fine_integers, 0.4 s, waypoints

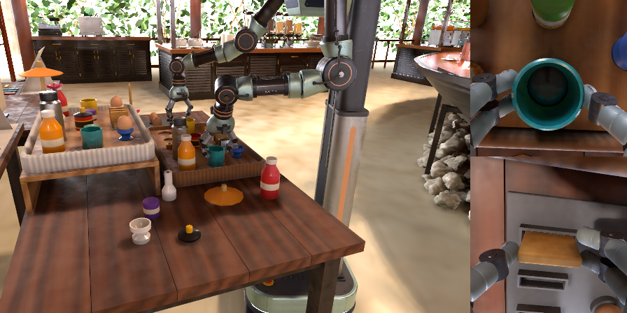R 545 -317 822, 0 0 -100, 86 51 0, 51, tips 0 -34 145, 12 32 147, -12 35 147. L 361 170 844, 12 -33 -94, -94 -34 0, 50, tips 0 34 146, 12 -34 147, -12 -33 147. Base. Camera 335 1262 1259, -3 -93 -37, -100 2 3
54498,-31742,82175,15513,27275,33,5085,0,-3433,14537,1152,3228,14654,-1152,3495,14659,36102,16998,84352,23800,-16641,4367,5003,0,3366,14551,1152,-3357,14685,-1152,-3339,14677,0,0,0

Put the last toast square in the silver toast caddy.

54516,-31737,82178,15512,27274,36,3348,0,-2833,14437,1151,2895,14586,-1151,2895,14559,36096,16958,84073,23804,-16642,4379,3508,0,2519,14376,1152,-2619,14588,-1152,-2688,14590,-15,6,-2
